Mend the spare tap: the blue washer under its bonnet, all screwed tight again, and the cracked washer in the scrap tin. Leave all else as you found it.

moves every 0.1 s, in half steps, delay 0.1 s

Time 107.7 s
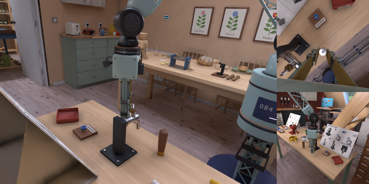C523 R493591407502600500508500600033e568417433

R500538500501506503500
R503522499
R501518498
hold
hold
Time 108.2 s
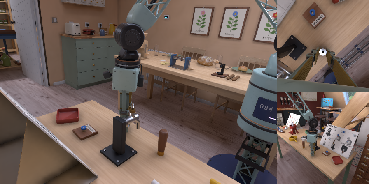C523 R493600407500600500511499599033e564424431

R498502499499500502513
hold
R500502500
hold
hold
hold
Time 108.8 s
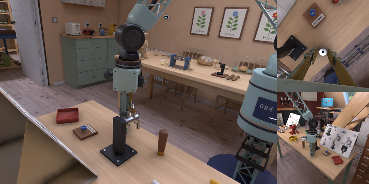C523 R493600407500600500511500599046e564424431

R500498500
R500486500500498500500
R500468500500494500486
R501436498501490498500
R501410496501488498500
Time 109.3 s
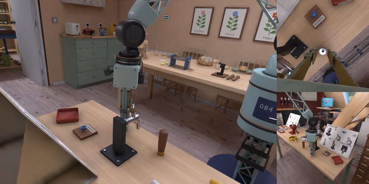C523 R493596407499600500509500600046e565422431

R501386490500486500500
R504378482500484500500
R509376469501484498500
R512384453501484498500
R517402438501484496500
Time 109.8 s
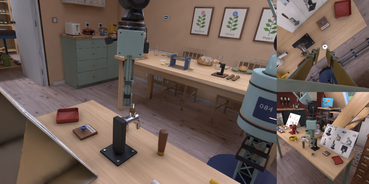C523 R494566403499600500496500600032e577405433

R521426427501484496500
R520462424501484498500
R520494431501486498500
R513526450499486497500
R506542470499488497500
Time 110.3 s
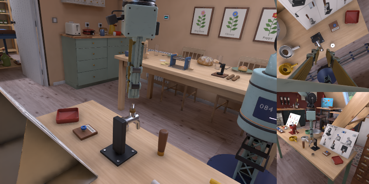C523 R499554385500600501482499598032e586399426

R504544489498492499500
R501542496497496501500
R500538500
R499530502498500499482
R500516500
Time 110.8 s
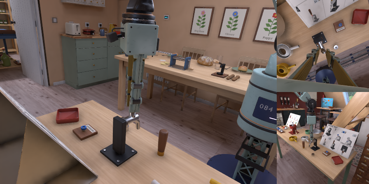C523 R500565383500600500477500597032e583405422

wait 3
R500500500500500500494
hold
hold
R500488500500502500500
R500476500500504500500
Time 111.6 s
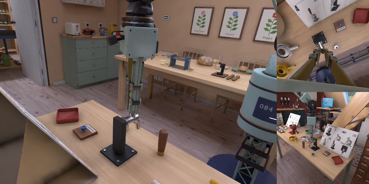C523 R500566383500600500477500597019e582406422

R500464500500508500500
R498462499500512500500
R497462501500514500500
R492466504500514500500
R473478516500514500500
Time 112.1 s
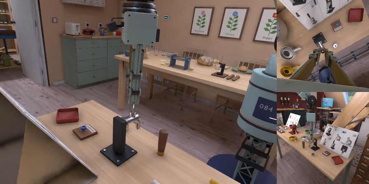C523 R500557383500600500486500599019e585402423

R450490529501514498500
R423510545501514498500
R402524557500514500500
R392534562499514502500
R391536564499514504500
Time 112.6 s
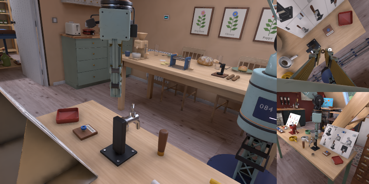C523 R482557393502600500499500600019e576409428

R391542564501514504500
R391546564501514504500
R392550562501514504500
R394552560500514506500
R397556559502514507500
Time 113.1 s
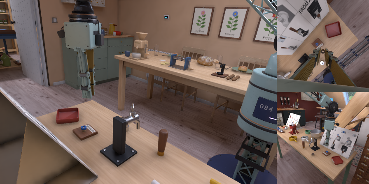C523 R455568409503600500511500599019e557431436

R399562558502516507500
R405566554501514504500
R418568546501514504500
R445564530500510506500
R474554514502508507500
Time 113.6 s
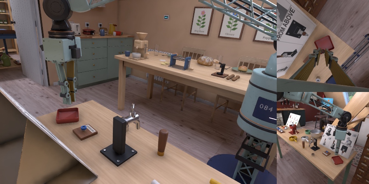C523 R433582421503600500523500597019e542462444

R490540505
R496530501
R500518500
hold
hold
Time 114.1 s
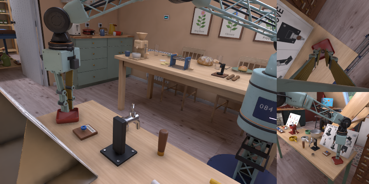C523 R430592423500600500526500596019e539469445

hold
R498510499
R498522499
R499534502
R499534502
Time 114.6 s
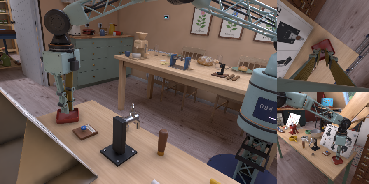C523 R430594423500600500526499596019e539470445

R499526502
R500518500500500500510
R502510501500500500509
hold
R500500500
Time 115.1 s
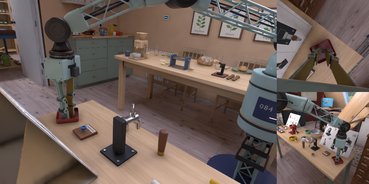C523 R430600424500600500526499596028e538474445

hold
hold
hold
R500486500500498500500
R501468498500494500506
R507448492500488500500
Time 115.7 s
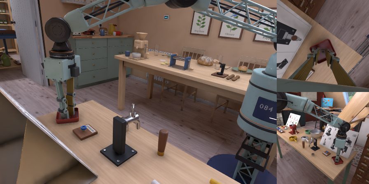C523 R430599424500600500526500597028e538473445

R517438481500484500500
R540434459500484500500
R560436436500484500500
R578448417501482498500
R582464410501482498500
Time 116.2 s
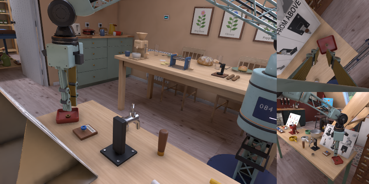C523 R437584416499600500514500599034e545455441

R576484416501484498500
R564498431499486496500
R540516457499490496500
R518528479
R506532494
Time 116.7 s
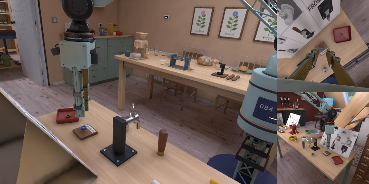C523 R454580397499600500500500600034e554440429

R500528500
R499516502
hold
hold
R500500500
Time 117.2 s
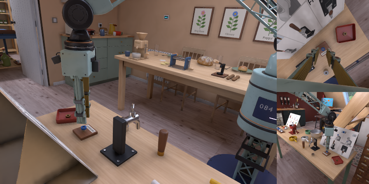C523 R455586396500600500500500600034e553444429

hold
hold
R500512500
R497524501
R497538501
R497540501
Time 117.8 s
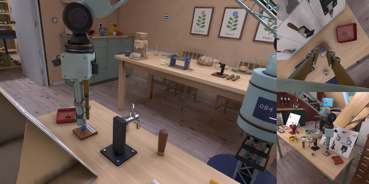C523 R455589397500600500500500600034e552445428

R498532499
R498520499
R500508500
hold
hold
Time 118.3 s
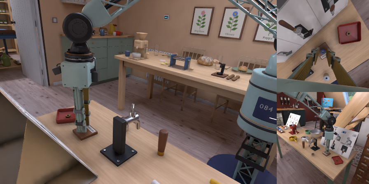C523 R454595397500600500500500600034e550450428

R500500500500500500478
hold
hold
hold
hold
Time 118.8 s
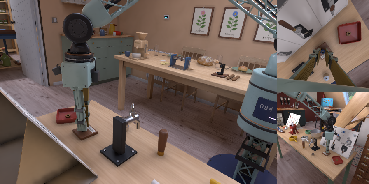C523 R454595397500600500500500600019e550450428

hold
R500500500500500500492
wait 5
R500486500500498500500
R503470499500496500500
R510440497500494500500
R519420494500492500500
R540402489501490498500
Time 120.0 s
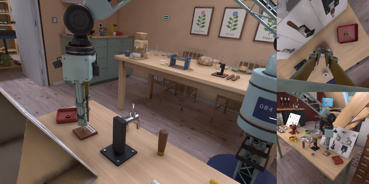C523 R455590396500600500497500600019e552445428

R559398483501490498500
R578402476501490498500
R590410472501490496500
R600424469502490494500
R605434467502490494500
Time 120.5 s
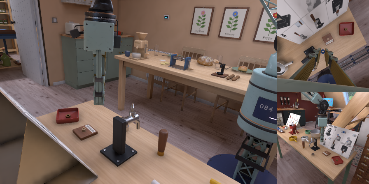C523 R471565392498600499488501599019e568420428

R607446467502490494500
R602460470501492496500
R581486475500492494500
R555504483500492494500
R525518490500492494500
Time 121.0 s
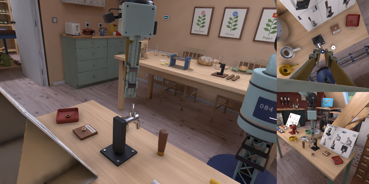C523 R498553384498600500480500598019e585400425

R510522497
R500520500
R500518500
hold
hold
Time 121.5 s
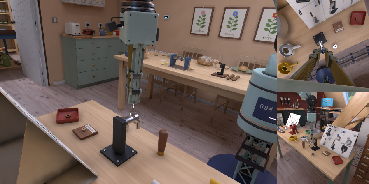C523 R500558383501600500477500597019e584402423

hold
R500502500
hold
R498506499
R498510499
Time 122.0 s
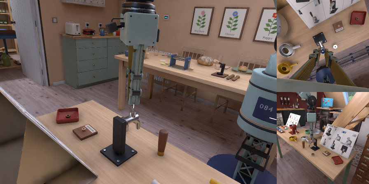C523 R500558383500600500477500597019e584402423

R500516500
R502522501
R500526500
R500528500
R500524500
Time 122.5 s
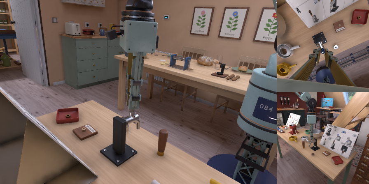C523 R500563383501600500477500597019e583405422

R500518500
hold
hold
hold
R500502500500500500513
hold
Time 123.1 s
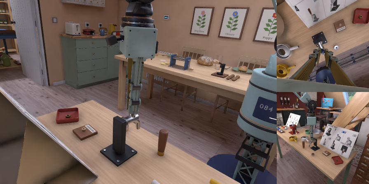C523 R500566383500600500477500597019e581406422

hold
hold
hold
hold
R500492500
R500476500500504500500
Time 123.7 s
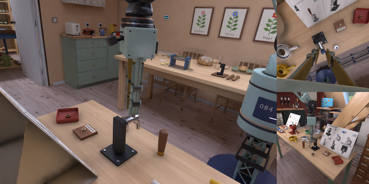C523 R500566383500600500477500597032e581406422

R499456502500510500518
R499436504500514500500
R494436517500516500500
R491450537500518500500
R483484560500518500500
